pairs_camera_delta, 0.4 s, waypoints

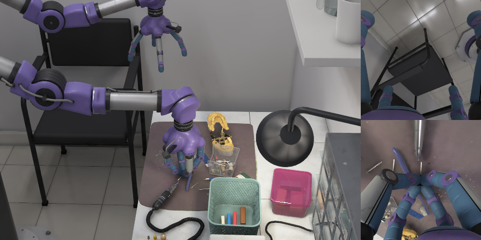R 13 168 1798, 2 82 57, -28 -55 79, 6, tips 0 -13 176, 11 0 176, 0 12 175, -11 0 176. L -93 -265 2233, 2 82 57, 16 56 -81, 195, tips 0 110 179, 110 0 179, 0 -110 179, -110 0 179. Camera 1186, -2 -82 -57

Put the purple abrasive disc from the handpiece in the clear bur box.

R: position x=+1 y=-1 z=+1 grip=-6 thumb thumb_x=+0 thumb_y=+3 thumb_z=-2 index index_x=-7 index_y=+2 index_z=-4 middle middle_x=+0 middle_y=-4 middle_z=-2 ring ring_x=+5 ring_y=-1 ring_z=-3
